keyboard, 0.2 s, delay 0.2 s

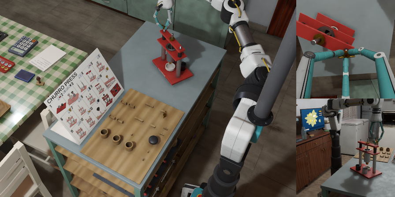R 90 1186 1446, 0 100 0, -43 0 90, 12, tips 0 -11 198, 11 7 199, -11 7 199. Base. Camera 1461, 0 78 62, 100 0 0

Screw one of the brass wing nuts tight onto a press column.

> f2 x11
